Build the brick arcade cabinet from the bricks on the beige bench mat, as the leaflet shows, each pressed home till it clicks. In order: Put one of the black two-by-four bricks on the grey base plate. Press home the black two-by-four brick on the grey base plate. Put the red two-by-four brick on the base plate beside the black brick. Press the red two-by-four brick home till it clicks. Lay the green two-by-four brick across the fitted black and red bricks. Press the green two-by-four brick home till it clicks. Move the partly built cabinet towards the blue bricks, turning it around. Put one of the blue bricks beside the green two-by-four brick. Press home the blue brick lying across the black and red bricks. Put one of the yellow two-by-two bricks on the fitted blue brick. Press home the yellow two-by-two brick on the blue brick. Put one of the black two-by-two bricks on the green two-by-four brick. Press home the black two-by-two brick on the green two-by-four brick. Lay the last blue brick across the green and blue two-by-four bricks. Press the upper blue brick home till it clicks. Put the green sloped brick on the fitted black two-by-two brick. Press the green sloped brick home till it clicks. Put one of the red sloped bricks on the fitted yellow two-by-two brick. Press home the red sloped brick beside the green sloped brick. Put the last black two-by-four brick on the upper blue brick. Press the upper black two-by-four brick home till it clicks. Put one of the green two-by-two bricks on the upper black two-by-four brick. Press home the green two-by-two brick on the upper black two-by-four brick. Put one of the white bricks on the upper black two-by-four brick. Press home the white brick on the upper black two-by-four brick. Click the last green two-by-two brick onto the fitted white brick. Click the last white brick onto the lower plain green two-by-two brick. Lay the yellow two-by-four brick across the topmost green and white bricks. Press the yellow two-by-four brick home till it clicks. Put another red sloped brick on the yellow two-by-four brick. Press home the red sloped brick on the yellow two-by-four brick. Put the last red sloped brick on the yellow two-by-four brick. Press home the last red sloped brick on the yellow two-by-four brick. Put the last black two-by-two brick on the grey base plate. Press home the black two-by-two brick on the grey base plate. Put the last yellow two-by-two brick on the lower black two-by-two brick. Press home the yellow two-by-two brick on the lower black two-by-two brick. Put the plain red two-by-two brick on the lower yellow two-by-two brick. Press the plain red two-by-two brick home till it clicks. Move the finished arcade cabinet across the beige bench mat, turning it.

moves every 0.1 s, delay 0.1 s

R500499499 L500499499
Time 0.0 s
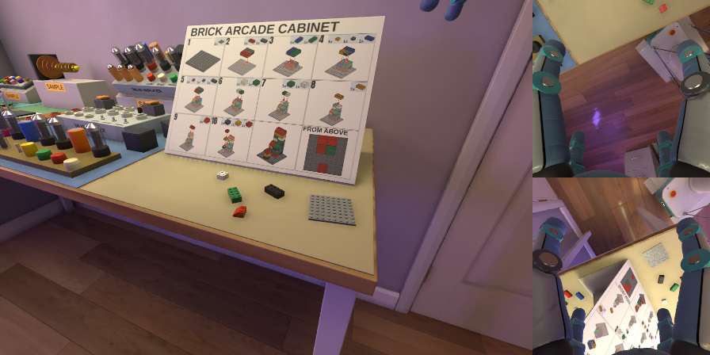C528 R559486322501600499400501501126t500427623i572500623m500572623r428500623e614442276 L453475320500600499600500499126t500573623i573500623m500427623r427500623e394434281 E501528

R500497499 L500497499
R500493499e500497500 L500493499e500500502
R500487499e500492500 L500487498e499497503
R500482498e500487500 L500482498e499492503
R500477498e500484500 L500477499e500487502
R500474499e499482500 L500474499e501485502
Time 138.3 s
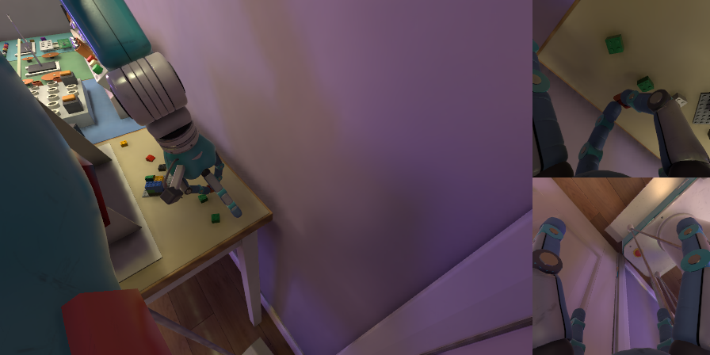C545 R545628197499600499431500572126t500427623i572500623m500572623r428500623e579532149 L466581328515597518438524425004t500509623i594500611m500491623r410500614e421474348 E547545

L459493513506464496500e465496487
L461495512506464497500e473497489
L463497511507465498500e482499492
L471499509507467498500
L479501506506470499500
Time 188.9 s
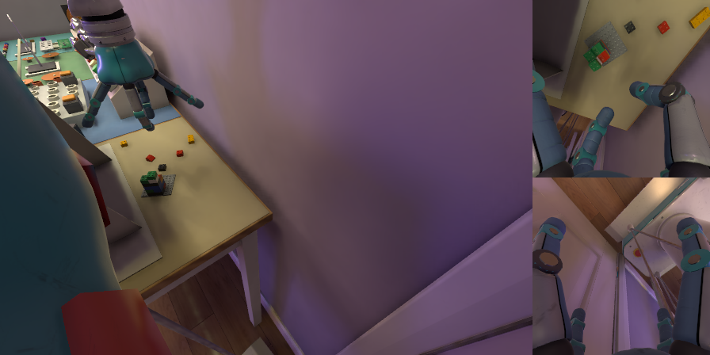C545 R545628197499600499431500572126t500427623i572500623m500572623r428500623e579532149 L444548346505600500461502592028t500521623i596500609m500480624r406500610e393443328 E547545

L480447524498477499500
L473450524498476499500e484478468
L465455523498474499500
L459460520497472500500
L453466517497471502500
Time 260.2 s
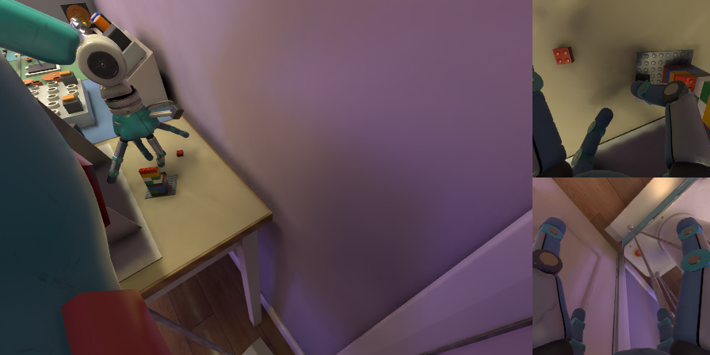C545 R545628197499600499431500572126t500427623i572500623m500572623r428500623e579532149 L434585351507600498580493441030t500522623i596500608m500478623r404500608e382488319 E547545

hold
Le505490509
Le508480516
Le511480518
Le511483516
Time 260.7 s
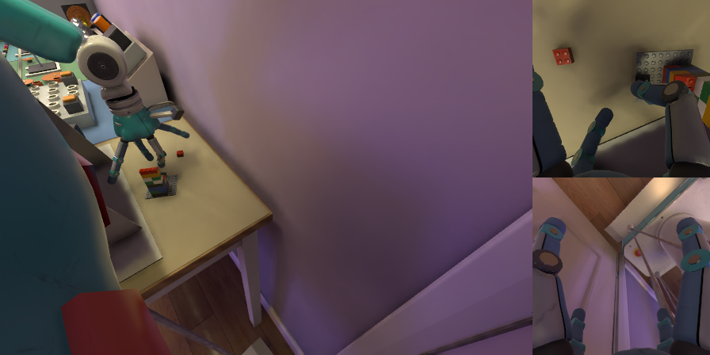C545 R545628197499600499431500572126t500427623i572500623m500572623r428500623e579532149 L434585351507600498580493441030t500522623i596500608m500478623r404500608e385482324 E547545

Le512485515
Le511486513
Le511487512
Le511489511
Le511491510
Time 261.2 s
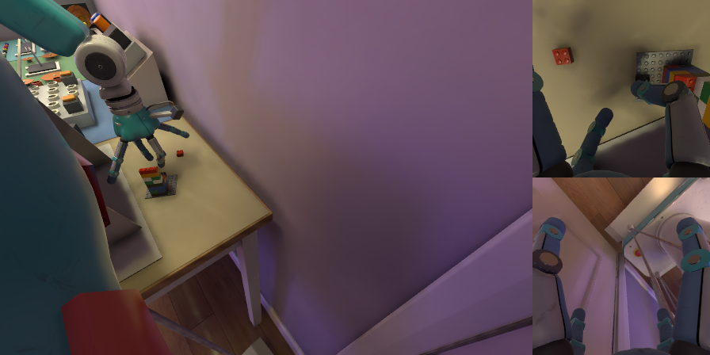C545 R545628197499600499431500572126t500427623i572500623m500572623r428500623e579532149 L434585351507600498580493441030t500522623i596500608m500478623r404500608e391474331 E547545

Le510491509
Le511493509
Le510494508
L500499500e510493508
Le509494507
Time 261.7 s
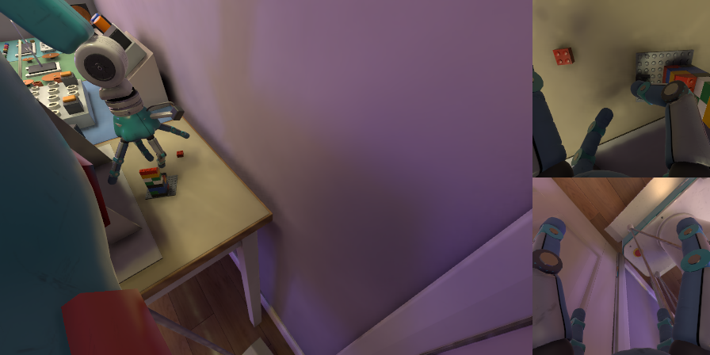C545 R545628197499600499431500572126t500427623i572500623m500572623r428500623e579532149 L434585351507600498580493441030t500522623i596500608m500478623r404500608e396470336 E547545

Le509494507
Le509494507
Le510494507
Re498498502 Le510495506
hold
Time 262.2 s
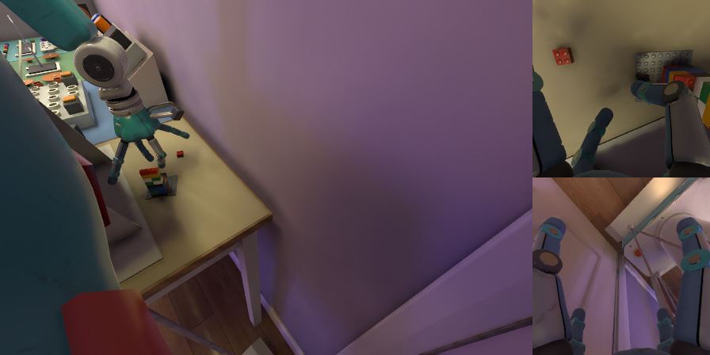C545 R545629197499600499431500572126t500427623i572500623m500572623r428500623e579532149 L434586351507600498580493441030t500522623i596500608m500478623r404500608e401467339 E547545

hold
hold
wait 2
L499502493499500501500
L498505488498500502500
L498506490
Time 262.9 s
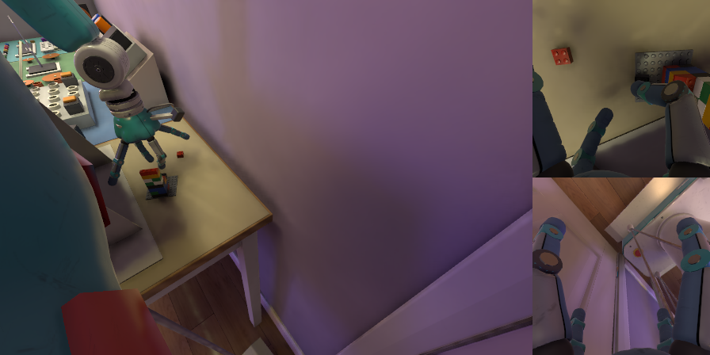C545 R545629197499600499431500572126t500427623i572500623m500572623r428500623e579532149 L434587349506600496581493441030t500522623i596500608m500478623r404500608e402468339 E547545

L499505497
L500504500
L500503499
L500503499
L499502499
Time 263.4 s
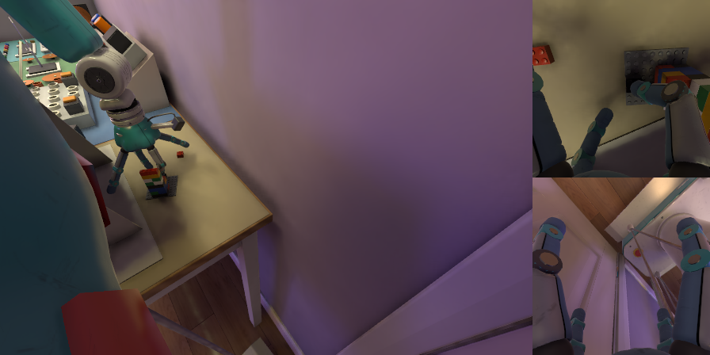C545 R545629197499600499431500572126t500427623i572500623m500572623r428500623e579532149 L433590347506600496581493441030t500522623i596500608m500478623r404500608e402470340 E547545

Lt500500501
hold
hold
L499499500
L499497500
L500496501500501501500
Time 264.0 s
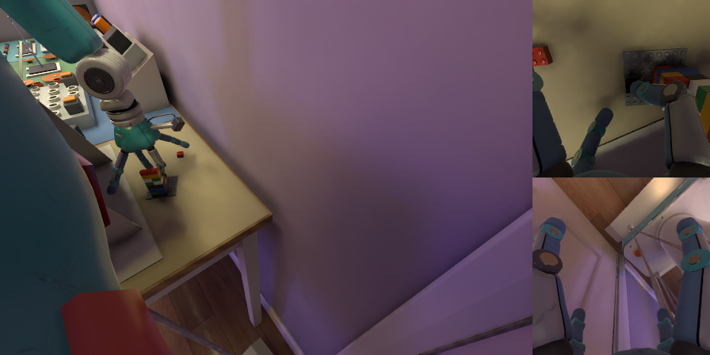C545 R545629197499600499431500572126t500427623i572500623m500572623r428500623e579532149 L433589347506600496581493441030t500522623i596500608m500478623r404500608e402470340 E547545

L500495501
L500496501
hold
hold
hold
L500500500
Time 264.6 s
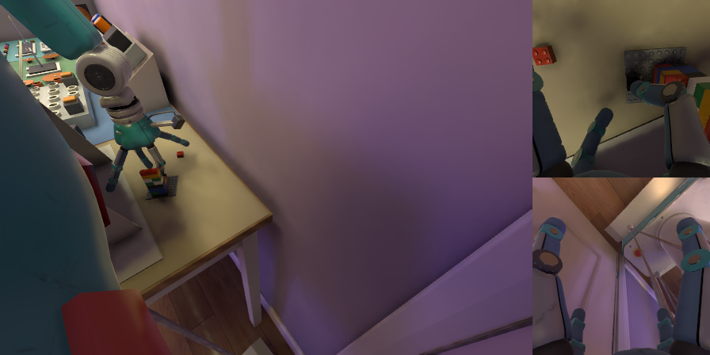C545 R545629197499600499431500572126t500427623i572500623m500572623r428500623e579532149 L434588347505600496580493441030t500522623i596500608m500478623r404500608e402469340 E547545

L499501500500499500500
L499504500
L499506499
L500506499
L499508500
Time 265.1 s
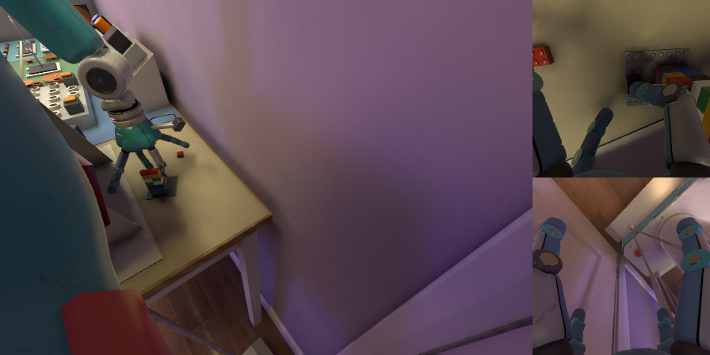C545 R545629197499600499431500572126t500427623i572500623m500572623r428500623e579532149 L434590347506600496581493441028t500520622i596500608m500478623r404500608e402471340 E547545

L498509500t500503501
L497510500t500504502
Lt500506503
Lt500507504
Lt500508505
Lt500509506
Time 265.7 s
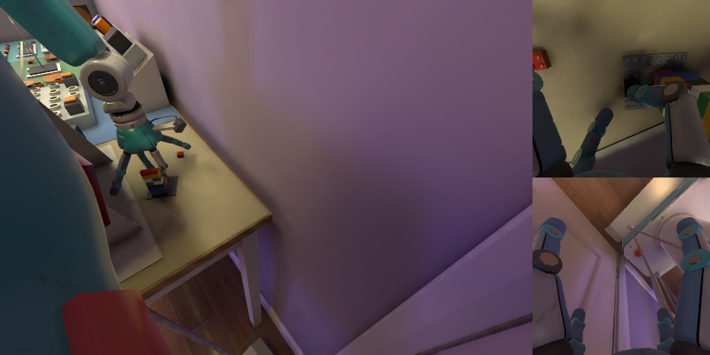C545 R545629197499600499431500572126t500427623i572500623m500572623r428500623e578532149 L434591347507600495581492441026t500518620i596500608m500478623r404500608e402471340 E547545

L496507501t500510506
L494498503t500511506
L492490507500501501500t500511506
L494485512500505501500
L496483518501510502500t500497499
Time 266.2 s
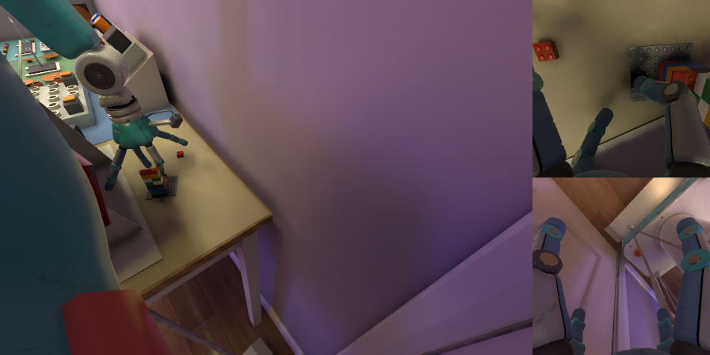C545 R545629197499600499431500572126t500427623i572500623m500572623r428500623e579532149 L432587350506600495579492439037t500528626i596500608m500478623r404500608e402468339 E547545

L494485529501519502500t500494497
L490487539500527502500t500494497
L481489541500532503500
L473491537500534503500
L463495530501535502500
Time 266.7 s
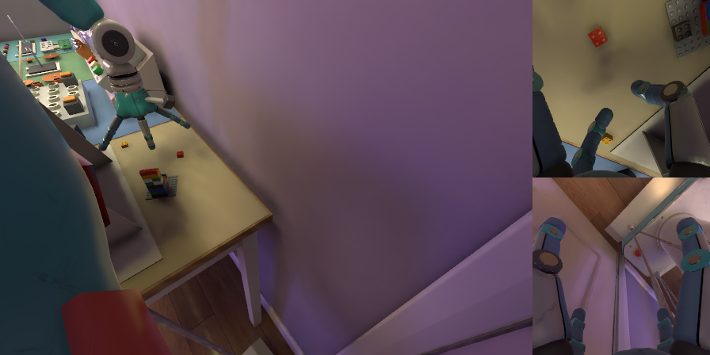C545 R545629197499600499431500572126t500427623i572500623m500572623r428500623e579532149 L423581369498600495541496409031t500522624i596500608m500478623r404500608e402466340 E547545

L457500523502536502500
L455505516502534502500
L459510510502530502500e496509498
L471513505502524502500
L484514503501518501500
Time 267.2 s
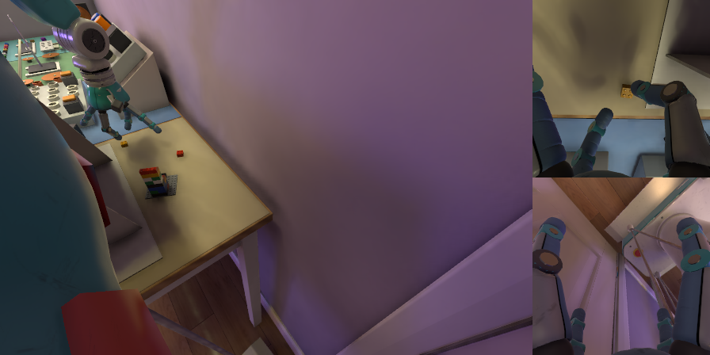C545 R545627197499600499431500572126t500427623i572500623m500572623r428500623e579532148 L402583377493600501485500401031t500522623i596500608m500478623r404500608e400469338 E547545

L492509501501509501500
L498503500500503500500
L500499499500501500500
L500499499
hold
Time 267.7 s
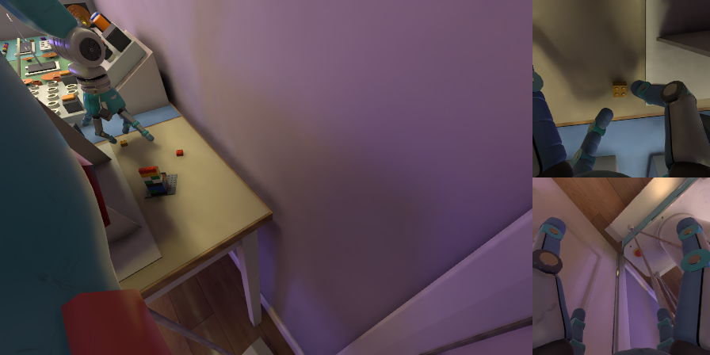C545 R545627197499600499431500572126t500427623i572500623m500572623r428500623e579532149 L400586377492600502476500403031t500522623i596500608m500478623r404500608e399471338 E547545

L500500500
L500504499
L501509499
L501511499
L500509500
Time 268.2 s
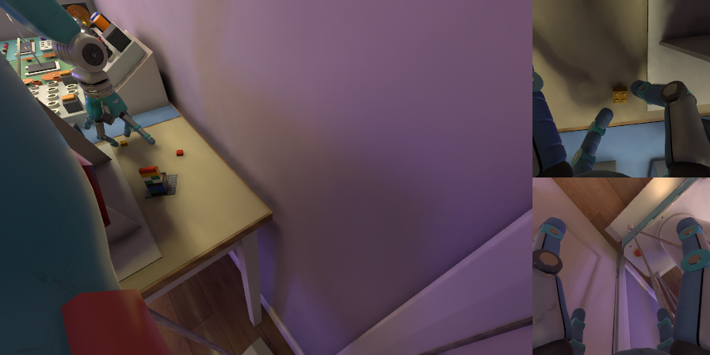C545 R545627197499600499431500572126t500427623i572500623m500572623r428500623e579532148 L400589377492600502477500403031t500522623i596500608m500478623r404500608e400474338 E547545

L500505500
hold
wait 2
L499499500t500495500m500504500
Lt500487500m500511500
Lm500512500
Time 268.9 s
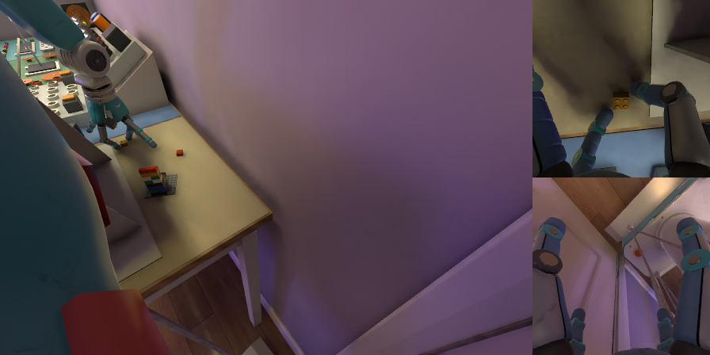C545 R545627197499600499431500572126t500427623i572500623m500572623r428500623e579532148 L400591377492600502477500403023t500518624i596500608m500481623r404500608e401476338 E547545

Lt500498499i499500501m500503499r501500501
Lt500500498i498500502m500502498r502500502
L499498499i497500503
L501495499500499500500
L509491498500496500500
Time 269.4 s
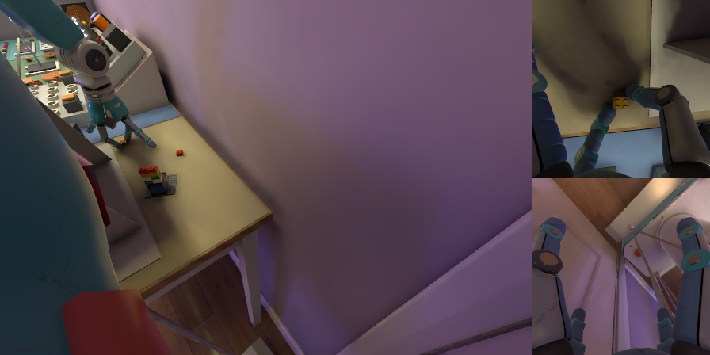C545 R545627197499600499431500572126t500427623i572500623m500572623r428500623e579532148 L400590377492600502477500403020t500516623i594500610m500483623r405500610e400475338 E547545

L520488497500491500500i499500500
L534489494500482500500
L545490488500475500500
L550492481500469500500i500500501e515489509
L549493475500465500500e514491508
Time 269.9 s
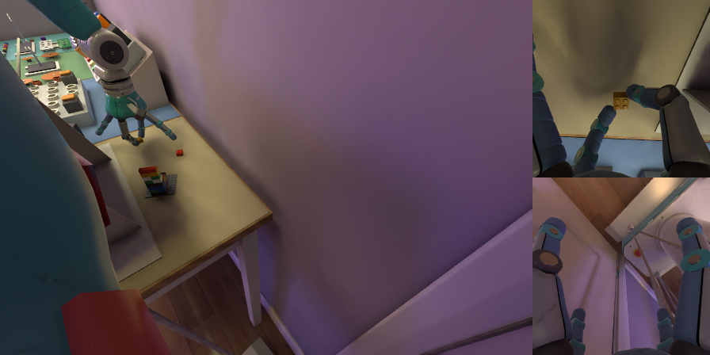C545 R545628197499600499431500572126t500427623i572500623m500572623r428500623e579532149 L420586372492600499513500401020t500516623i593500611m500483623r406500610e405469341 E547545

L542495467500464500500
L533497460500463500500
L523498457500464500500
L516500458500465500500
L509502466500469500500
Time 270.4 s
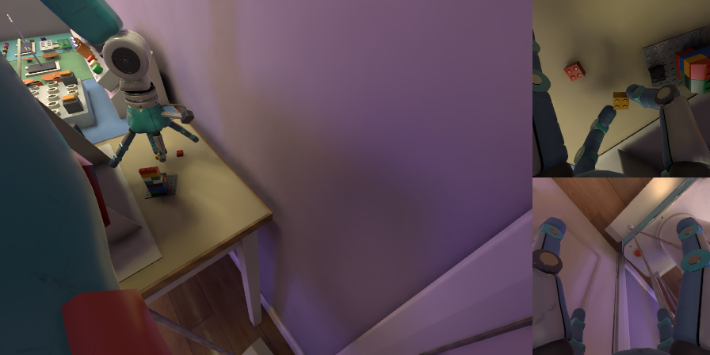C545 R545628197499600499431500572126t500427623i572500623m500572623r428500623e579532149 L437585351495600494571500430020t500516623i592500612m500483623r406500610e407468342 E547545

L505503477500475500500
L502502488499485500500
L500500496
L500499499500499500500
hold
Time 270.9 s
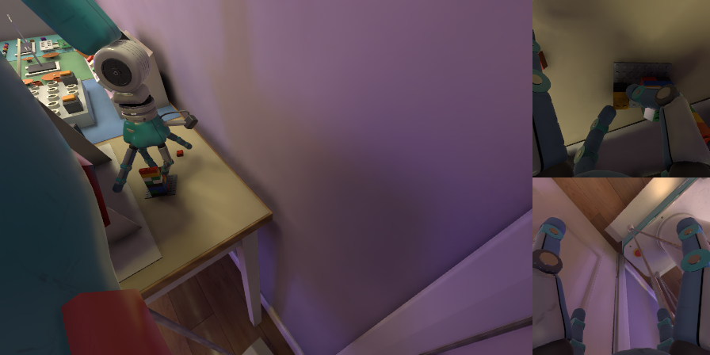C545 R545628197499600499431500572126t500427623i572500623m500572623r428500623e579532149 L438586345496600493586500449020t500516623i592500612m500483623r406500610e406469342 E547545

hold
L500501500500501500500
L500503499500502500500
L500503499
L499503500
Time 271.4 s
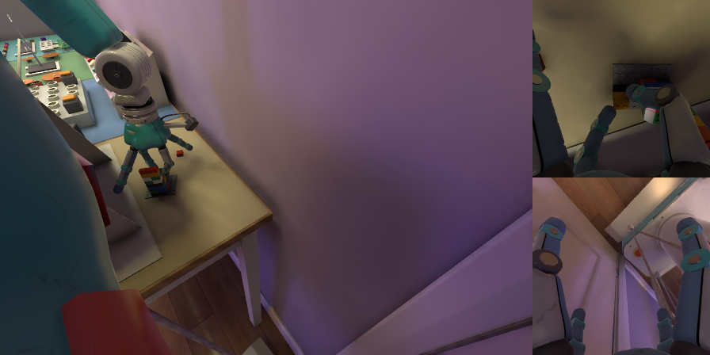C545 R545628197499600499431500572126t500427623i572500623m500572623r428500623e579532149 L438587344496600493585500447020t500516623i592500612m500483623r406500610e406470342 E547545

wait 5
L500499500
hold
hold
hold
L500500500
hold
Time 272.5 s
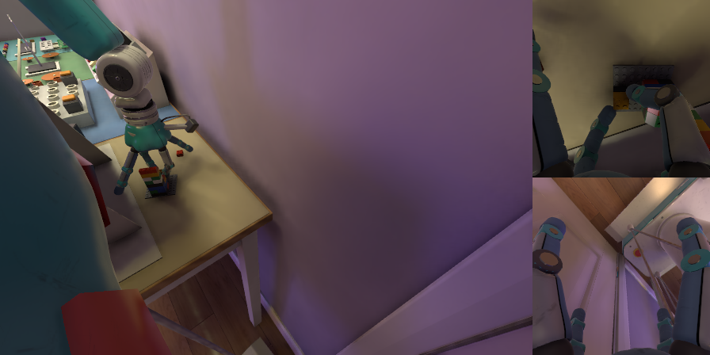C545 R545628197499600499431500572126t500427623i572500623m500572623r428500623e579532149 L438588345496600493585500447020t500516623i592500612m500483623r406500610e407471342 E547545

L499501500
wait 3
L500499500
Lt500499500
Lm500501500
Lt500501500m500499500
Lt500502500m500498500
Lt500504500m500496500
Lt500504500m500496500
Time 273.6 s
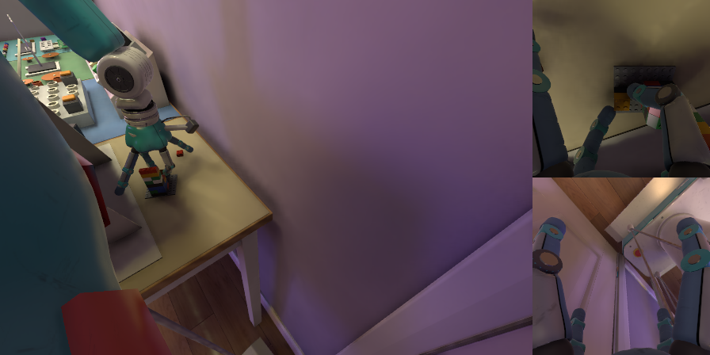C545 R545628197499600499431500572126t500427623i572500623m500572623r428500623e579532149 L438589345496600493585500447024t500519624i592500612m500481623r406500610e407471342 E547545

Li502500499r499500499
Li503500498
L500498500i503500497
L499492500501500498500r498500498
L498486500501500496500
L491488503502500495500
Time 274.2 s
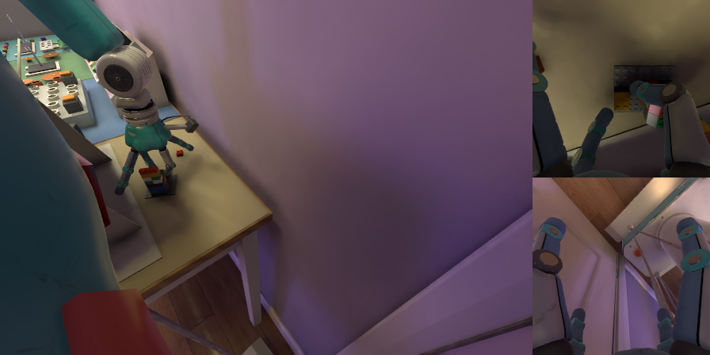C545 R545628197499600499431500572126t500427623i572500623m500572623r428500623e579532148 L438587345498600494585499447029t500521624i595500609m500478623r406500611e405468341 E547545

L486493507502500495500r497500497
L488497506501500495500
L494499503501500496500
hold
Lr497500497
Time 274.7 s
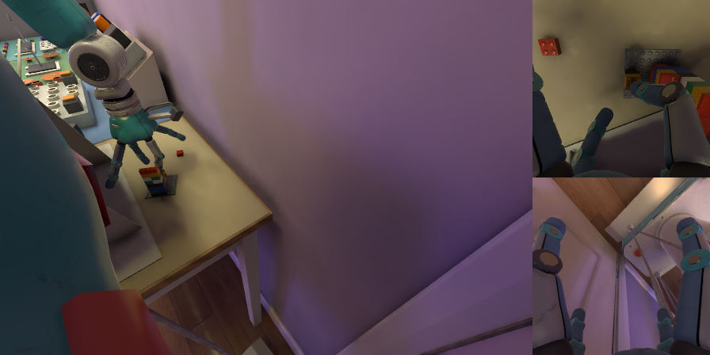C545 R545628197499600499431500572126t500427623i572500623m500572623r428500623e579532149 L434584347506600496585493447030t500521624i596500609m500478623r406500610e401465339 E547545

hold
hold
L500502499
L499504499
L499506499
L500507499
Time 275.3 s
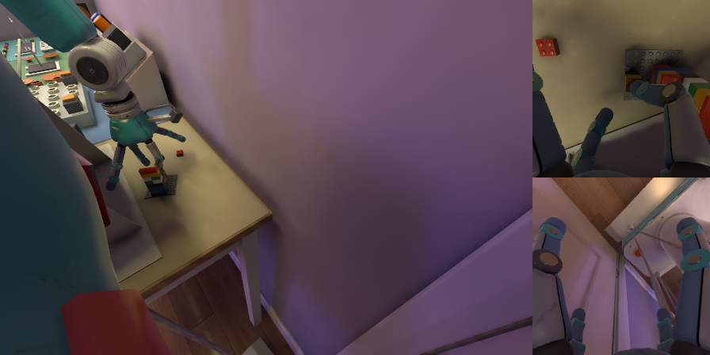C545 R545628197499600499431500572126t500427623i572500623m500572623r428500623e579532149 L433586347506600496585493447029t500521624i596500609m500478623r406500610e402467340 E547545

L500507499
L499508499t500502500
L498509500
L498510500t500505502
Lt500506504
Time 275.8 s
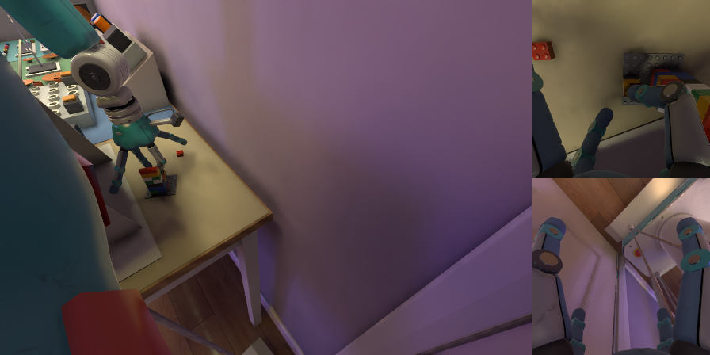C545 R545628197499600499431500572126t500427623i572500623m500572623r428500623e579532149 L434588347508600496585492447025t500517620i596500609m500478623r406500610e402468340 E547545

L497508500500500502500t500508505
L496508501t500509506
Lt500510506
Lt500511506
L496507501t500512506
L494499503t500513506
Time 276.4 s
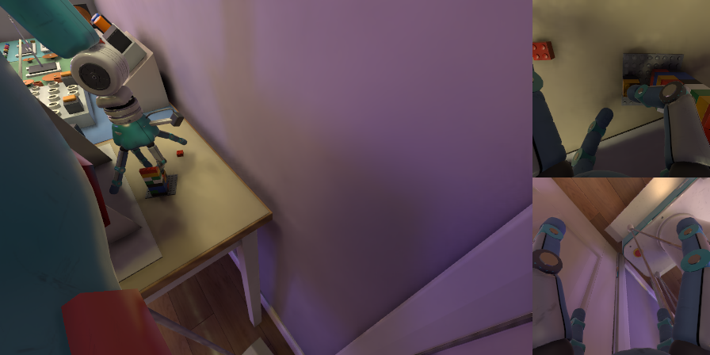C545 R545628197499600499431500572126t500427623i572500623m500572623r428500623e579532149 L434587347508600496585492448026t500518621i596500609m500478623r406500610e402468340 E547545

L493490506500502502500t500513506
L498486508501511501500
L504485511502521501500t500500499e504490502
L507491514502529501500t500493497
L508497517502534500500t500492497
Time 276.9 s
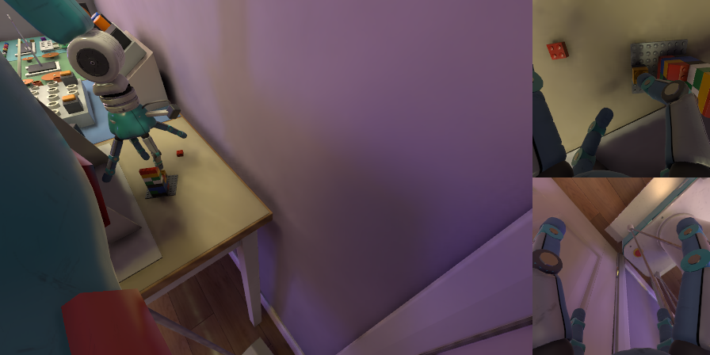C545 R545628197499600499431500572126t500427623i572500623m500572623r428500623e579532149 L433583351505600497572494431037t500529626i596500609m500478623r406500610e403464340 E547545

L508500517502536499500t500494498
L509500517502536499500
L509502516502537499500
L509503517502537498500
L507504516502537498500
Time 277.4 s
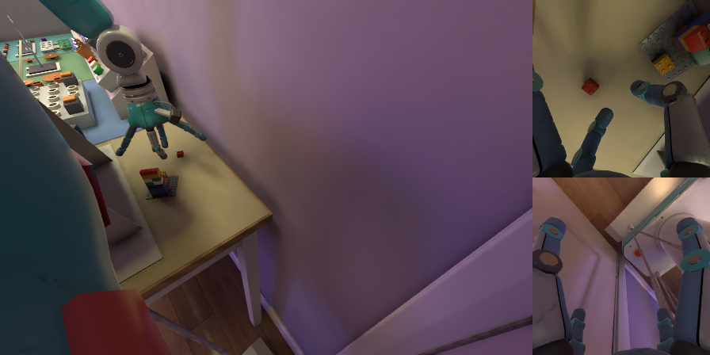C545 R545628197499600499431500572126t500427623i572500623m500572623r428500623e579532149 L438584360504600497512497401030t500522624i596500609m500478623r406500610e407467342 E547545

L507505514502537498500
L506506512501537497500e510509505
L504506510500534497500e507510503
L503503506501521499500
L500501501501507500500
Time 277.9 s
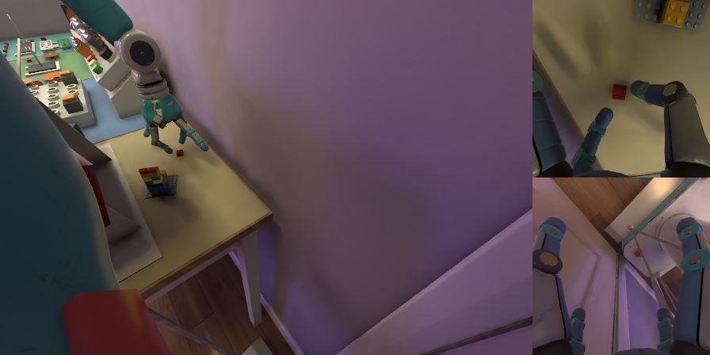C545 R545628196499600499431500572126t500427623i572500623m500572623r428500623e579532148 L441586367507600496450500413030t500522624i596500609m500478623r406500610e410471344 E547545

hold
hold
L500505500
L500510499500501500500
L500511499
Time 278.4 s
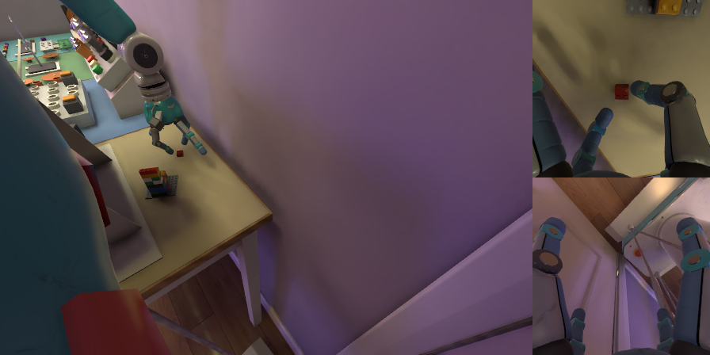C545 R545628197499600499431500572126t500427623i572500623m500572623r428500623e579532149 L441589367506600496448500415030t500522624i596500609m500478623r406500610e411474344 E547545

L500508500
L500504500
hold
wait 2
Lt500495500m500504500r498500498
Lt500488500m500512500
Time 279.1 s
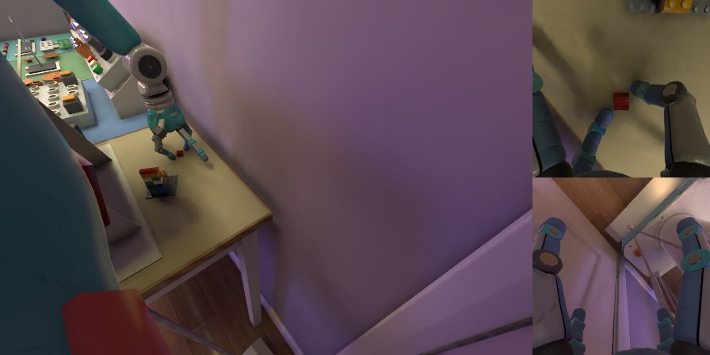C545 R545628197499600499431500572126t500427623i572500623m500572623r428500623e579532149 L442592367506600496447500415030t500522624i596500609m500478623r406500610e412476344 E547545

Lt500498499i499500501m500502499r499500499
Lt500497500i501500500m500503500r498500498
Lt500497498i500500501m500503498
Li498500502r498500499
Li498500502r499500499
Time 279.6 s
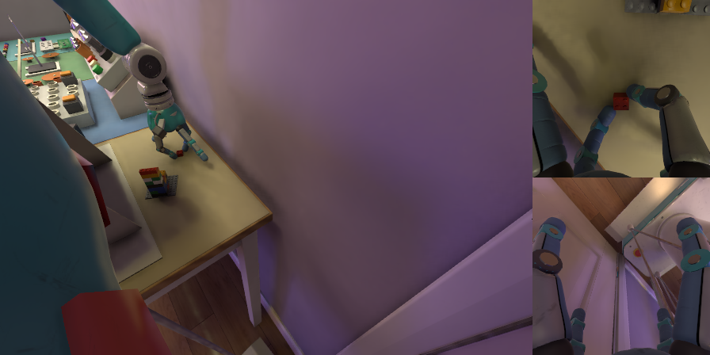C545 R545628197499600499431500572126t500427623i572500623m500572623r428500623e579532149 L442592367506600496447500415020t500516624i596500609m500483623r407500611e412476344 E547545

L500497500
L499494499
L499490494r501500501
L498486487500501500500
L496483476500502500500
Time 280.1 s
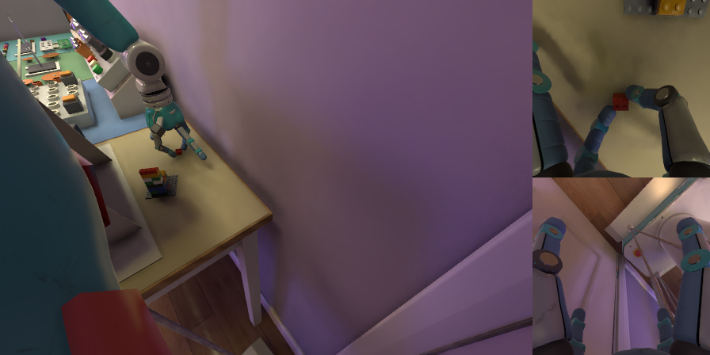C545 R545628197499600499431500572126t500427623i572500623m500572623r428500623e579532149 L441589365506600496447500415019t500515623i595500610m500483623r406500610e409472344 E547545

L494484466500503500500
L493488463500503500500r499500499
L494493465500503499500
L495498472
L496501481499502500500r501500500
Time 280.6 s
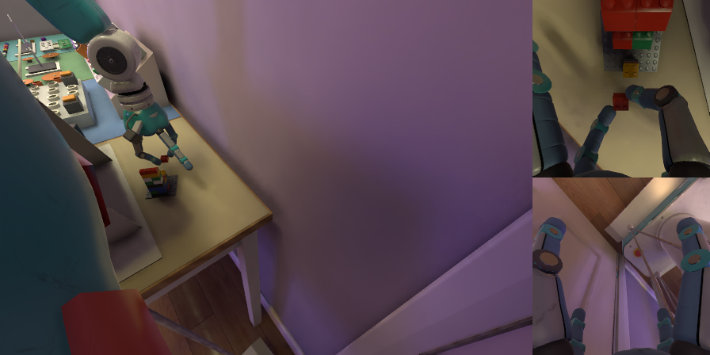C545 R545628197499600499431500572126t500427623i572500623m500572623r428500623e579532149 L438583348507600496443501418019t500515623i595500610m500483623r406500611e403465340 E547545

L498502490
hold
hold
hold
L501500499
L501502498
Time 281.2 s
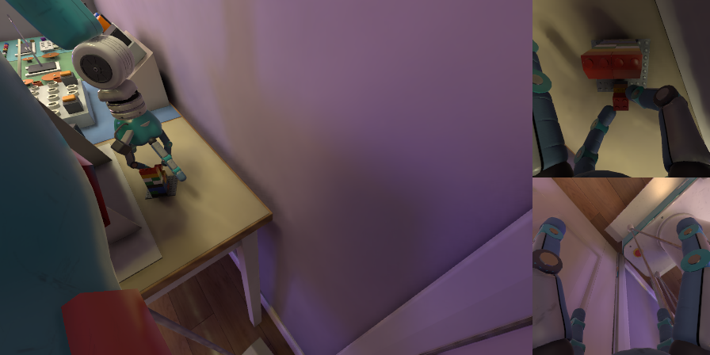C545 R545628197499600499431500572126t500427623i572500623m500572623r428500623e579532149 L438584344507600495442500419019t500515623i595500610m500483623r407500611e403466340 E547545

L501504499
L500503500
L500501500
hold
hold
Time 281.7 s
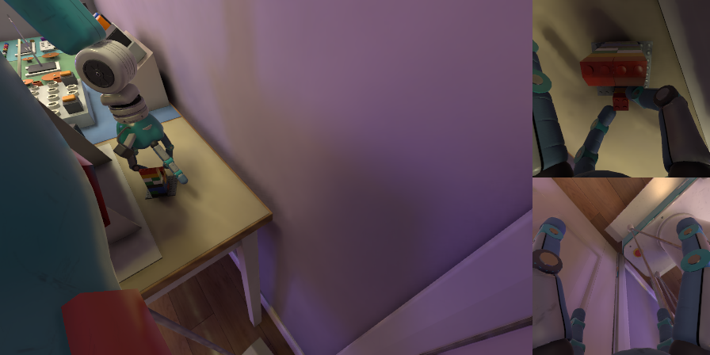C545 R545628197499600499431500572126t500427623i572500623m500572623r428500623e579532149 L438586344507600495442500419019t500515623i595500610m500483623r407500611e404467341 E547545

hold
L499499500
hold
L499499500
hold
L499500500
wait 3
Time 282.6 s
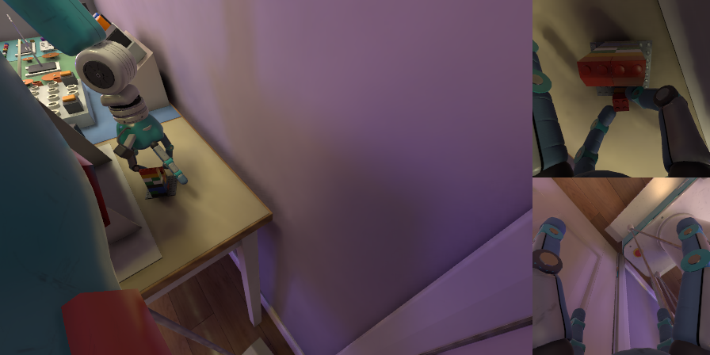C545 R545628197499600499431500572126t500427623i572500623m500572623r428500623e579532149 L438586344507600495442500419019t500515623i595500610m500483623r407500611e404467341 E547545

L500499499501502500500
L500499499501504500500
L499499500500505500500
L500499500500505500500
L500499500500503500500
